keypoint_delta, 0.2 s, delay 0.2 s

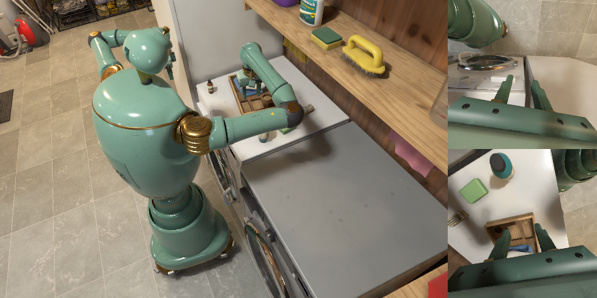R 35 812 973, -2 100 7, -98 0 -22, 50. L -361 856 1230, -1 100 0, -22 0 98, 39. Base. Camera 1831, -8 77 64, 99 10 0

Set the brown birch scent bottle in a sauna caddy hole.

R422527583500497528488497525 L500500501501499499501499499
